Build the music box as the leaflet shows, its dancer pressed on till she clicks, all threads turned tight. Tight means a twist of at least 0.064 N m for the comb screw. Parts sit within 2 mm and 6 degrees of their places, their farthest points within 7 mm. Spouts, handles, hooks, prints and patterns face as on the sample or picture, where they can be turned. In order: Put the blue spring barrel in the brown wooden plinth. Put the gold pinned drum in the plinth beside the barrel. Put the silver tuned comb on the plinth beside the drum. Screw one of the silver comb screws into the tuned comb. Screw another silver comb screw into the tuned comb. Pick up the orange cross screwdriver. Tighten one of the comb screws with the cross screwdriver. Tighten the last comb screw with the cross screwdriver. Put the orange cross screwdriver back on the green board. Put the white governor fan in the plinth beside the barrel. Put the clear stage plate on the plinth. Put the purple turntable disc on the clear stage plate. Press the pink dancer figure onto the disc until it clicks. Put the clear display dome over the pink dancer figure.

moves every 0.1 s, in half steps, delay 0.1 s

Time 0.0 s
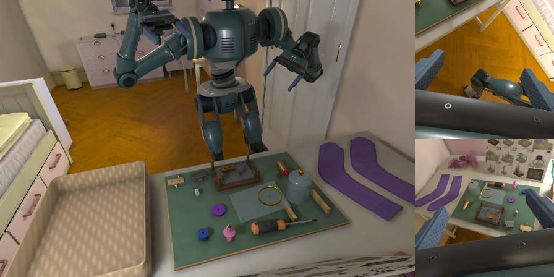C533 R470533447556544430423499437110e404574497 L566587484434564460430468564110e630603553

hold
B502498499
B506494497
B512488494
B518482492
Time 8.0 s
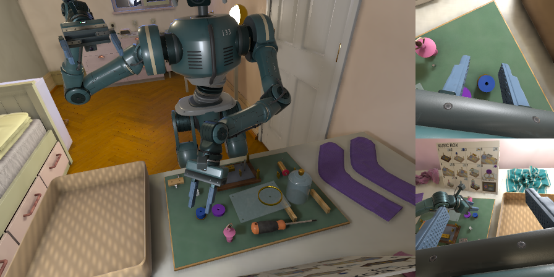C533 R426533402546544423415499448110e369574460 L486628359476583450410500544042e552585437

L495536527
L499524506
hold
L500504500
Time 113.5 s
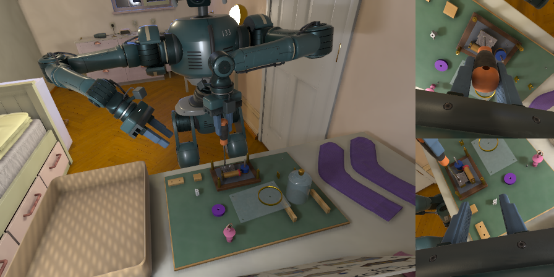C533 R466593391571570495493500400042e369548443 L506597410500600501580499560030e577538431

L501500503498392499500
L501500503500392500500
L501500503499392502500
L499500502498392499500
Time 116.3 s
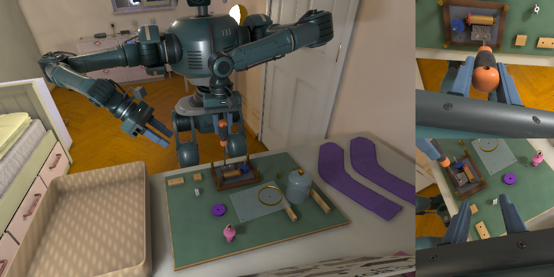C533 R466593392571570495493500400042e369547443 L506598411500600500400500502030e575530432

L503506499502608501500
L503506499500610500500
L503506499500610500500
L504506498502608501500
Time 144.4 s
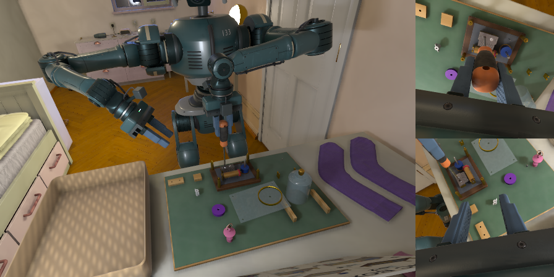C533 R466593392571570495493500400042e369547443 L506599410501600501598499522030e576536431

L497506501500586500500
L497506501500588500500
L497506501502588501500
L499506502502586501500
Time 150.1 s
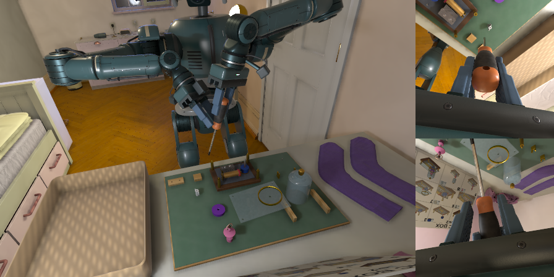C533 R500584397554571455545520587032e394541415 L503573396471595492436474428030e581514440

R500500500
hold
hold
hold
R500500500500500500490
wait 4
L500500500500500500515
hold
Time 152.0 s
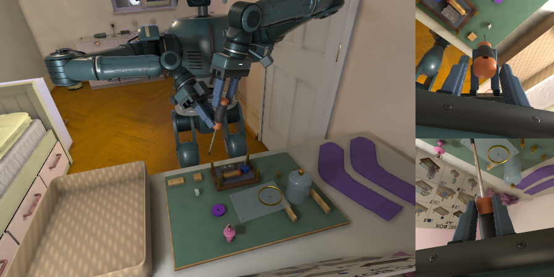C533 R500584396554571455545520587023e395541414 L505564397471595492436474428045e583511443

R514504481506518506500 L569506503489516491500
R524508468511528509500 L575530500483522485500
R534512455518540513500 L580546500483526482500
R541514445524550515500 L584554500481528481500
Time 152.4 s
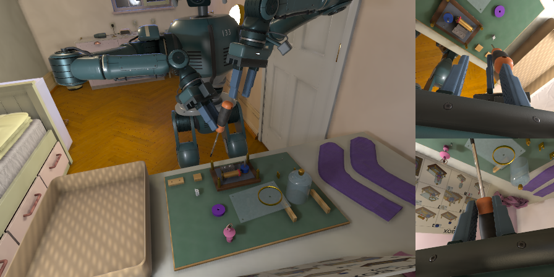C533 R503585392546575453555518581023e403540410 L518563398476596486427473437045e592511448

R547514442527556514500 L587556500480528483500e554520538
R550514442529558511500 L589558501480528483500
R550514442531560507500 L590556499481528481500
R552514443531560503500 L590556499481528481500
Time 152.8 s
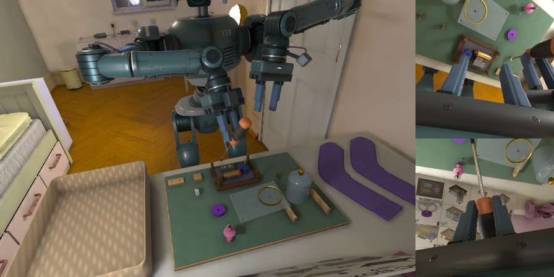C533 R513589380518588456582511556023e427537402 L537575397485596476413476458045e604516456

R553514444531558500500 L587556500480526483500
R552516445530558497500 L587556500480526483500
R549522450530560493500 L587556500481528481500e544534555
R543532456530560490500 L587556500481528481500e538534556
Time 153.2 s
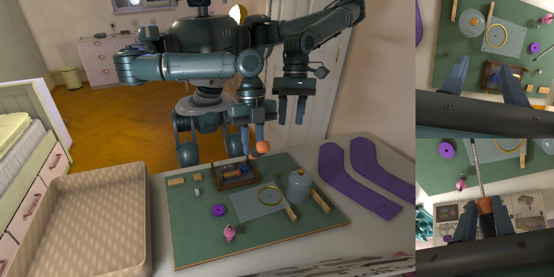C533 R524592368501597475599504517023e450540401 L556587397492593464403483480045e615525467

R536540464527560486500 L582552501482526484500
R533548469525560482500 L573546500485522486500
R528556473523560479500 L556536501488518488500
R525560475522560476500 L538522500491512492500
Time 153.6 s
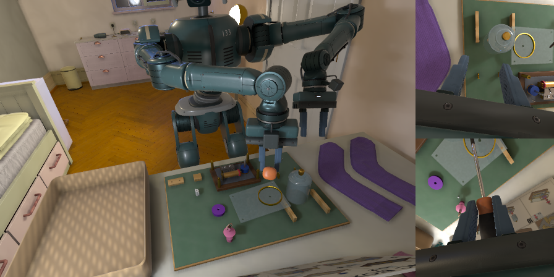C533 R533600361503600496596496472023e469546406 L574599397495588453400494501045e622533479

R523564479518560474500 L519512500495506497500
R520568482516558474500 L507504500
R518572483512558472500
R516574486510560469500
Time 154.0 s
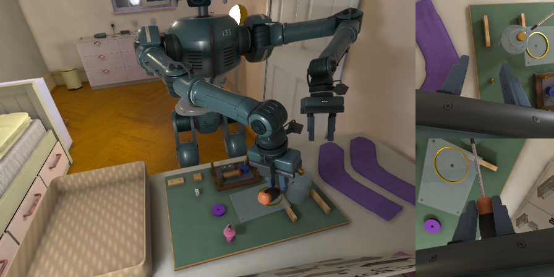C533 R538614357522597505573488432023e476555410 L579602397495586449400498507045e624535483

R511572486507558469500
R507570488504554470500
R508560491501546475500
R504548493500534481500
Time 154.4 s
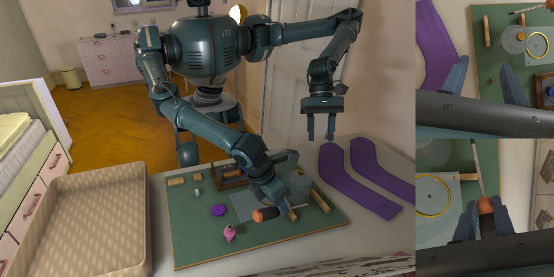C533 R541630355544590497534480408023e463568407 L579602397495586449400498507045e624535483

R502536497498522487500
R498530499
R500524500
R500522500500500500500
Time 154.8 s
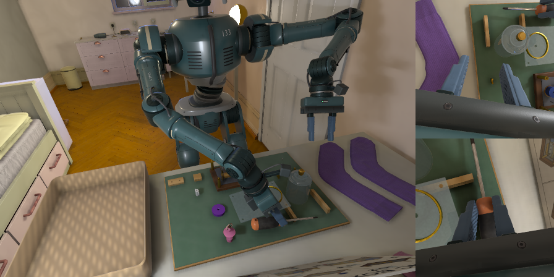C533 R542639354551585488514477404023e457574408 L579602397495586449400498506045e624535483

R500516500
R500508500
hold
hold
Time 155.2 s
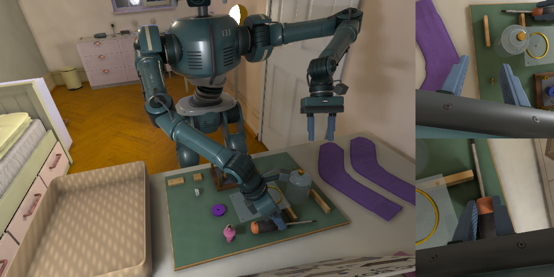C533 R542642354552585488514477404023e459576409 L579602397495586449400498506045e624535483

R500502500500500500516
R500498500
R500486500
R498470499 L498500499499500497485
R498456499500502500500 L489502498498502499500
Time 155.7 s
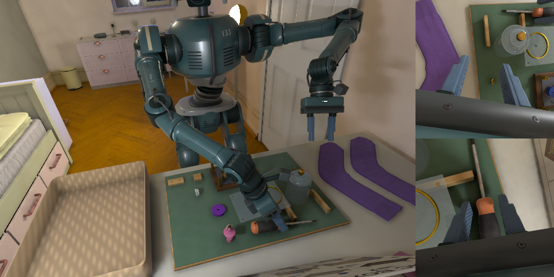C533 R542641354552585488514477404039e458575408 L579602397495586449400498506045e624535483

R493448500502506501500 L474506496500506500500
R471444501503518502500 L450512493500512500500e487492464
R445446506504530500500 L426518490500516500500e478494444
R419452509506536499500 L408522490500520500500e471496433
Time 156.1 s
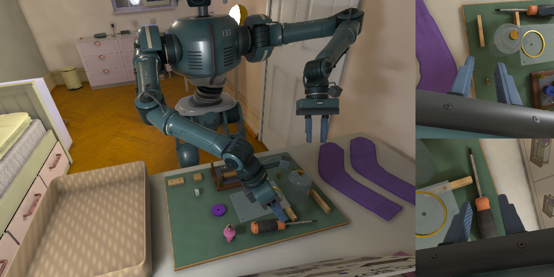C533 R539631354550585485508478403039e451570405 L573604396493586449401499511030e623535478

R403460513508538498500 L397524488500522500500e465498427
R397464514508538498500 L393524486498522499500e458502423
R396466513508538498500 L393526486500522500500e453508424
R394468512508536498500 L392524488499524502500e448512428
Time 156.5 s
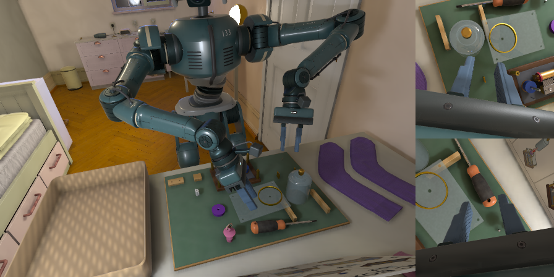C533 R520621356545585475481482404039e427564403 L552609393486586451404499526030e615535462

R393470514507536500500 L394524489499524502500e444514430
R393468514507538497500 L394524489500524500500e434516431
R394468512507538497500 L395526487498524499500e429516435
R393470514508536498500 L395526487498522499500
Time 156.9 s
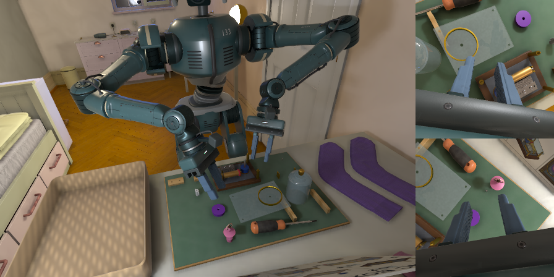C533 R497614359539586467454487412039e407560409 L529614391478586454410499543030e602537447

R396466513507536497500 L395522487499522502500
R395468515505536496500 L394524489499524502500e422520452
R393470514505538496500 L394526489499524502500
R393472514506538494500 L396530490500524500500
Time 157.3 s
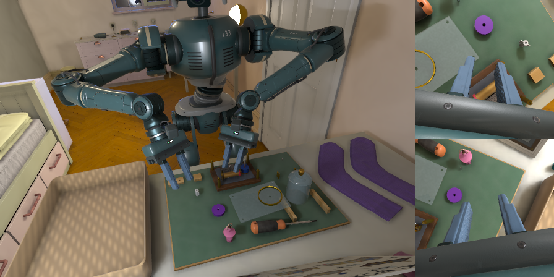C533 R474607362531587461432492427039e390556419 L506620388470586458418500558030e586542435

R396478513506538494500 L400534490500524500500
R409488510505536496500 L416540491497522501500
R426502509504534498500 L436544493497520501500
R456514506502524497500 L466540498500514500500e462524493
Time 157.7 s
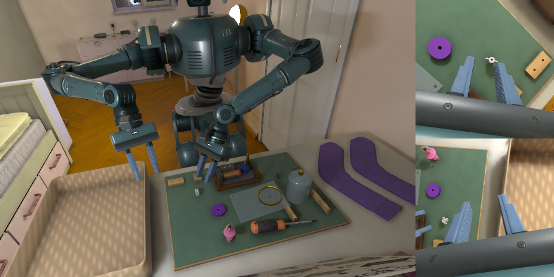C533 R452602365523587456414497449039e377553432 L485627386463586464430500571030e569549428

R480518502501514498500 L488530500500506500500
R493512500500506500500 L500516500
R498504499500502500500
R500500500
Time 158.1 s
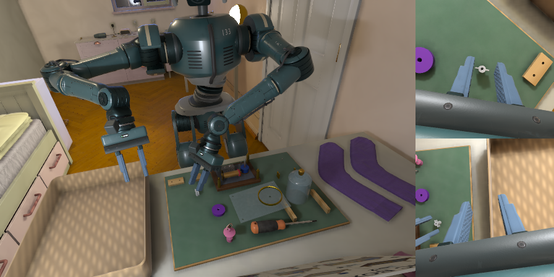C533 R445605365519587454408499461039e374552435 L480634385461586466435500576030e564553428

hold
L501502498
L503512499
L502522501502500501500
L502524501
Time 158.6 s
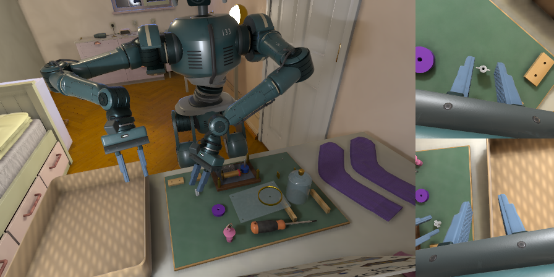C533 R445605366519587454408499461039e374552435 L481635385461586466434500575030e564554428

L500522500
L500516500
hold
hold
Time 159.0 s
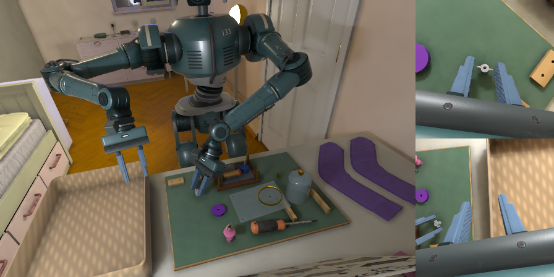C533 R445605365519587454408499461039e374552435 L481640385461586466434499576030e563557428

L500498500500500500488
hold
hold
hold
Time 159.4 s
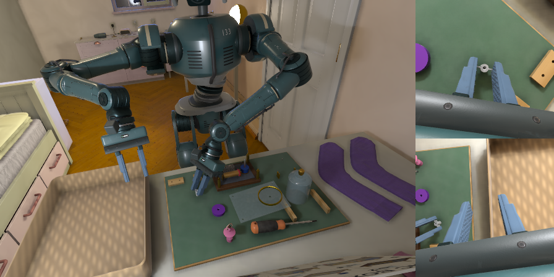C533 R445605365519587454408499461039e374552435 L481639385461586466434500576022e563557428

hold
L500500500500500500495
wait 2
L500488500
L500474500500498500500
L504462500500492500500
L511456505500486500500e514468499
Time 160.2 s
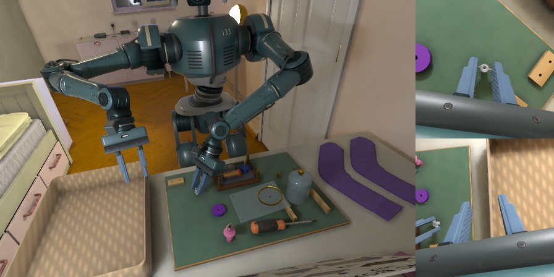C533 R445605365519587454408499461039e374552435 L481637385461586466434500575021e564556428

L524458515500476500500
R500500500 L536464525500466500500
L544472532500462500500
L551480536500462500500
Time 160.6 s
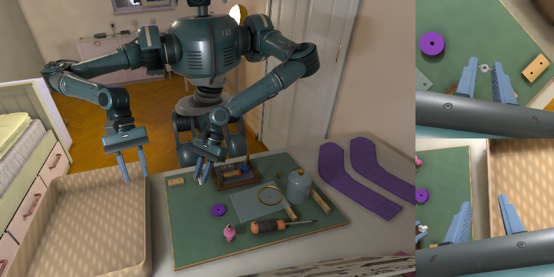C533 R445605365519587454408499461039e374553435 L486628388467585460422499563021e569550429

L554482538500462500500e538496511
L556484542500462500500e533492511
L558486543500462500500e535494512
L560488544500462500500e532500513
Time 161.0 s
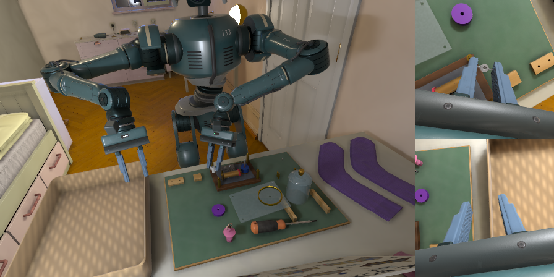C533 R445605365519587454408499461039e374553435 L497624397479585452408499538021e577549431

L557490545501462498500e529500511
L555492544503462499500e526506511
L555496541500462500500e521510511
L553500540500462500500e518508509
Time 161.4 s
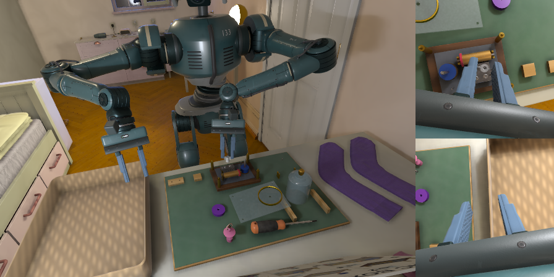C533 R445605366519587454408499461039e374553435 L510621406494585449401499511021e584549434

L548508537501464498500
L539516531501466498500
L525526520500472500500
L511534509500482500500
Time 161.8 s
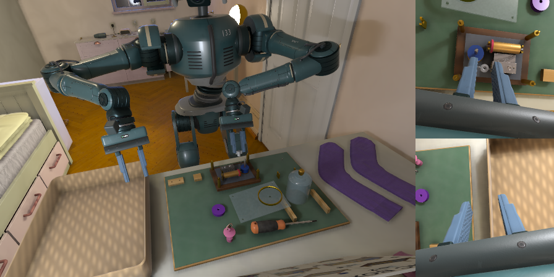C533 R445605366519587454408499461039e374553435 L520623414508585449401499484021e586553435

L503534502
L500526500
L500516500
hold
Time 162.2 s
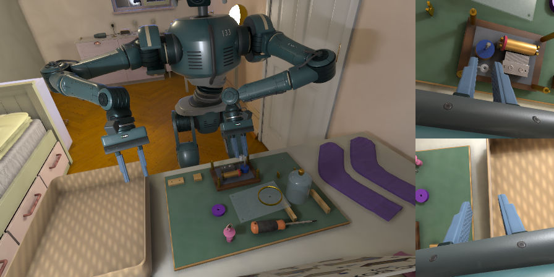C533 R445605365519587454408499461039e374553435 L522629415512585449403499476021e585558435

L500500500
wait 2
L499502502
L499504502500498500500
L499506502
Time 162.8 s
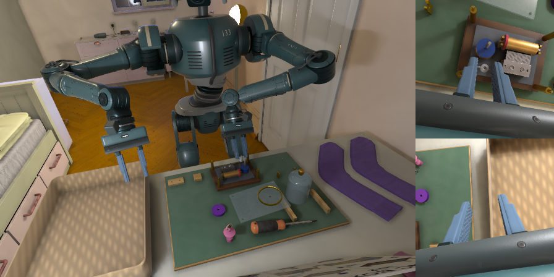C533 R445605365519587454408499461039e374553435 L522630415512585449403499476021e585559435

L500508500
L500510500
L500510500
L500510500
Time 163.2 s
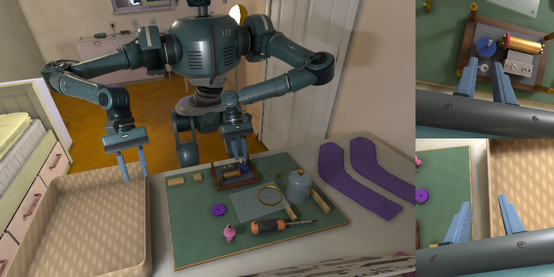C533 R445605365519587454408499461039e374553435 L522632416512585450403499475021e585560436

L500510500
L500510500
L500510500e497500498
L499512502e495498497
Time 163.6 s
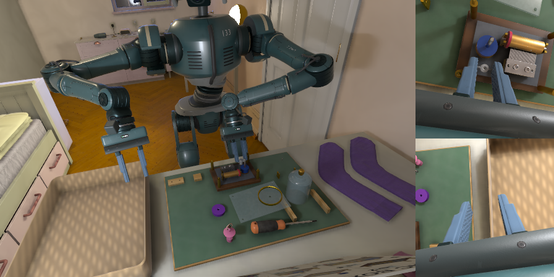C533 R445605365519587454408499461039e374553435 L522634416512585450403499475021e585562436

L500510500e496504500
L500506500
hold
hold
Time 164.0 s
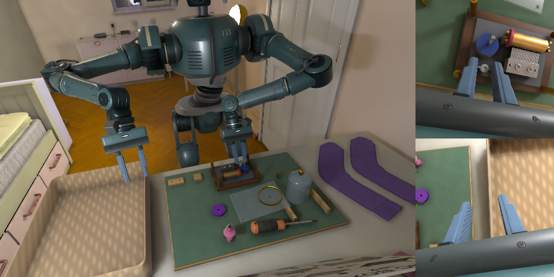C533 R445605366519587454408499461039e374553435 L522636416512585449403499475021e584562435

L500500500500500500510
R503500499500500500540 L500496500500500500505
R513500501500498500540 L500488500
R528500503500496500540 L503474499
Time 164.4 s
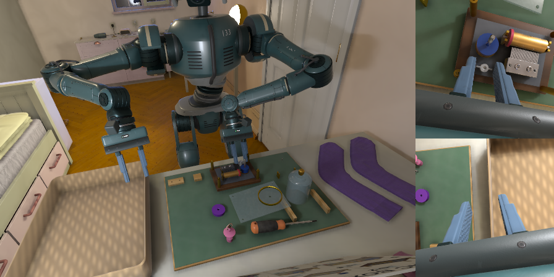C533 R446605365519587454408499461044e374553435 L522635416512585449403499475026e584562435

R557502507499492497537 L512458496500504500500
R581504510498488496500 L524446491502508501500
R600504512498484496500e547508447 L547442484502510501500
R610502512499482494500 L569442476500510500500
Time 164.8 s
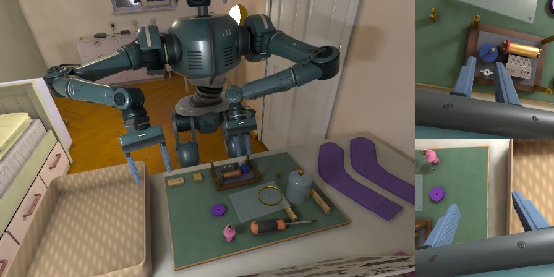C533 R459606367524586455411500454080e379555429 L525625414510586449402499479026e589556437

R615502512500482496500 L581448472500512500500
R613504515500484496500 L585452473503512499500e583440575
R613504515499484494500 L588454472503512499500e576446582
R611504514499482494500 L588456472500512500500e566460588
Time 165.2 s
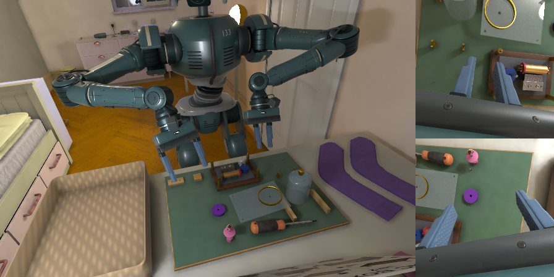C533 R484606370532585458418503443086e392558417 L543614409505586449401499488026e606543450

R614504514499482494500 L588458472500510500500
R614504514499482494500 L588458472500510500500
R612502513499482494500 L589458470501512498500
R611504514499482494500e587508474 L588464472501512498500
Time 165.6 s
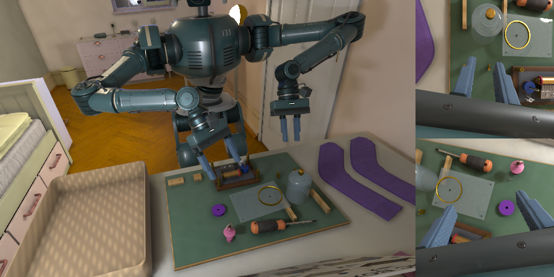C533 R509607373541583463426506433086e410561408 L562605403501586449400499496026e619537469

R613506515500482496500e591508478 L582474473501512498500
R608510515500482496500e589508485 L570488477500512500500
R598522513499482494500 L544504485500510500500
R578532511499484494500 L520514494501506498500
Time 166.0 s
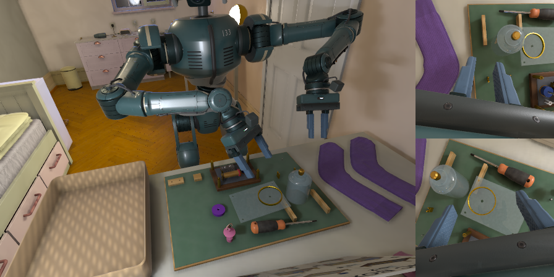C533 R533609376548582469436508423086e429563403 L578600397496586449400498505026e624536482

R543536506500490496500 L506512499
R513532501499494497500 L500506500500502500500
R500518500
L500500500
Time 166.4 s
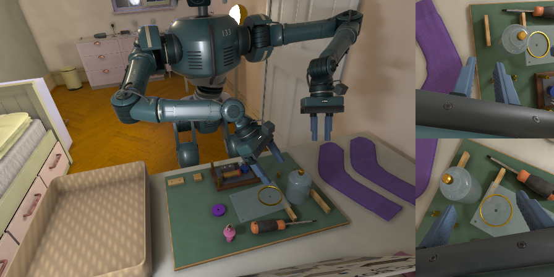C533 R541616378552581472442509419086e438567403 L579602397495586450400499507026e625537483

hold
R500500500
R500502500
R500510500
R498520499
R498538499502502501500
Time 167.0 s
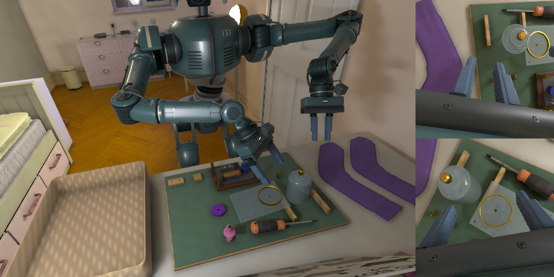C533 R541617378552581472442509419086e437568403 L579602397495586450400499507026e625537483

R498556499
R500568500
R498568499
R500558500
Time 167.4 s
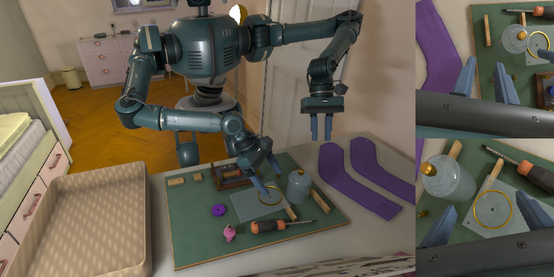C533 R541628378552581472442510419086e438574405 L579602397495586450400499507026e625537483

R500544500
R500530500
R500520500
R500512500
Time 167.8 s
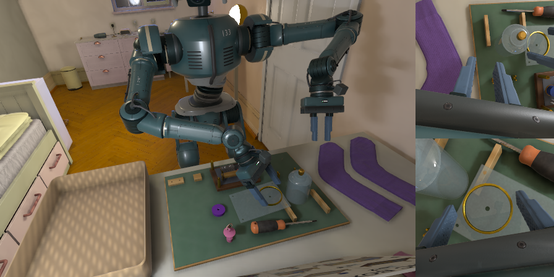C533 R541638378552581472442510419086e439579407 L579602397495586450400499507026e625537483

hold
hold
R500500500500500500480
hold
hold
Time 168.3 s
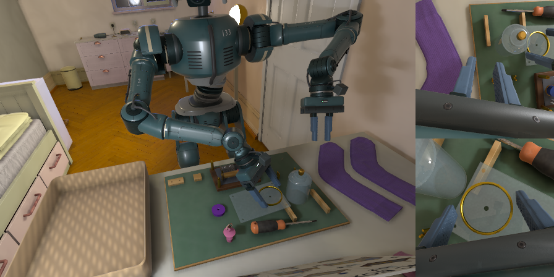C533 R541639378552581472442510419085e440579408 L579602397495586450400499507026e625537483

hold
hold
hold
R500488500e499488494
R499470502
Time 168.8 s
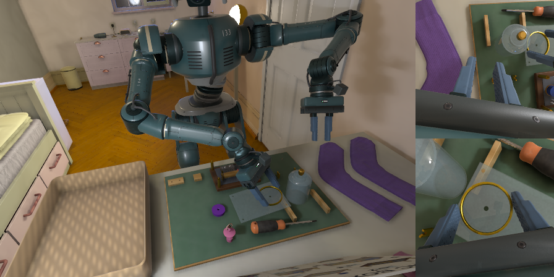C533 R541639378552581472442510419074e440579408 L579602397495586450400499507026e625537483

R496448507
R490434517500500504500
R481430542499500506500
R468434567498498508500
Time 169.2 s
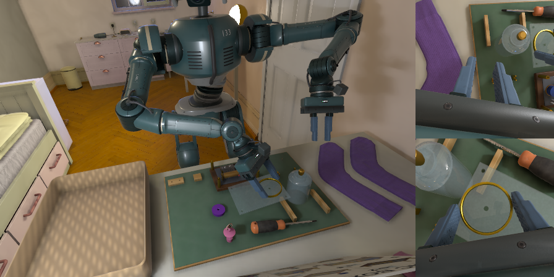C533 R540630379551581472441509419074e437574405 L579602397495586450400499507026e625537483

R459446585498498508500
R455460592499500509500e474480496
R457476593499500509500e482486498
R459492585498500511500e488496500
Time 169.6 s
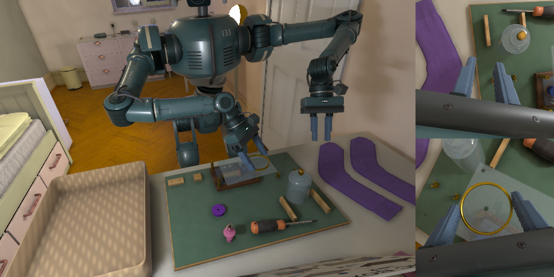C533 R531617396547584471441504419074e431569404 L579602397495586450400499507026e625537483

R472516558
R487536529500500504500
R495538511
R498530503
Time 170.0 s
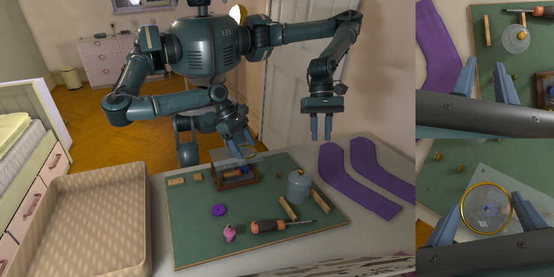C533 R525620409542585470441501419074e429571405 L579602397495586450400499507026e625537483

R500516500
hold
R500500500
hold
